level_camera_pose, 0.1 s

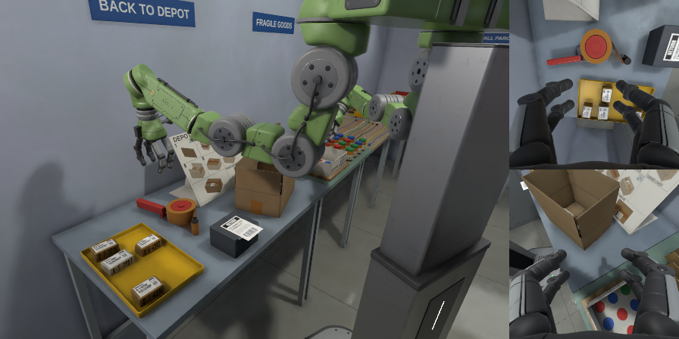R 295 389 1241, -65 70 -29, -41 0 91, 80, tips 19 -48 147, 18 48 147, -18 48 147, -18 -48 146. L -302 361 825, 2 100 7, 83 3 -56, 63, tips 18 39 147, 18 -39 147, -18 -40 146, -18 40 147. Base. Camera 614, 1 41 91, 100 -3 0
R574597560435570471459500591080t500500500i500500500m500500500r500500500 L424590456502600507583503444063t500500500i500500500m500500500r500500500 B500500500

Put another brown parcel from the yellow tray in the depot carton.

Rt499500500r500500501 L413594447497600507580507440063r500501500
